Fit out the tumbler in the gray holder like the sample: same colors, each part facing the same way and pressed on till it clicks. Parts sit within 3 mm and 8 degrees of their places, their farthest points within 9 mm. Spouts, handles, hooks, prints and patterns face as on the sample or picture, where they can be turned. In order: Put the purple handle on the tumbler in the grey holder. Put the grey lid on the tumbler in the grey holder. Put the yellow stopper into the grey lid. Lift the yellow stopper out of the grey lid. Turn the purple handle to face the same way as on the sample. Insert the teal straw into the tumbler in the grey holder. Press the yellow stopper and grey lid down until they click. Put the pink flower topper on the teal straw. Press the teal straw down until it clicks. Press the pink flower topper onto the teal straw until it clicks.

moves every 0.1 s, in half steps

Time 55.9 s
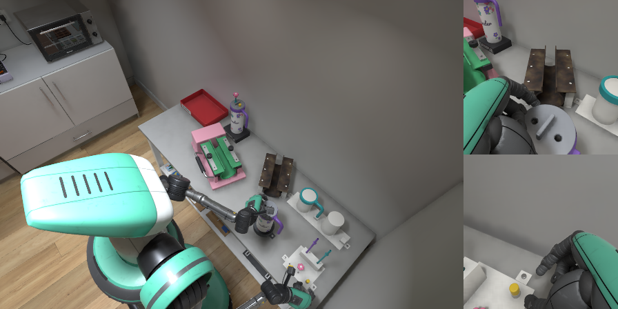C553 R574798306539579548578500437015t515525624i515568625m506543574r490540566l479539560e460758258 L537761374558581506508501400049t516497625i515410626m506455562r490457556l478458551e441742391

hold
hold
R504502505t500502500i500498500 Lt500491500i500508500
R509506512t500504500 Lt500497500i500503500
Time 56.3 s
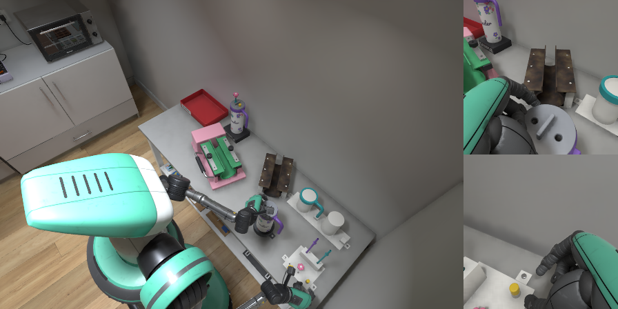C553 R574798306538579548578500437015t515526624i515568625m506543574r490540566l479539560e460758258 L537761374558581506508501400049t516496625i515410626m506455562r490457556l478458551e441742391

R515512521t501508499i501493499m500500497r500500497l500500498 Lt500501500i500499500
R522518525t500501500i500499500m500500501r499500500l501500500 Lt500502500i500499500
R522522525t500504499i500496499m500500499r500500499l500500499 Lt500502500i500499500
R517522522500502500500t499497501i499502501m500500502r500500502l500500501 Lt500503500i500498500
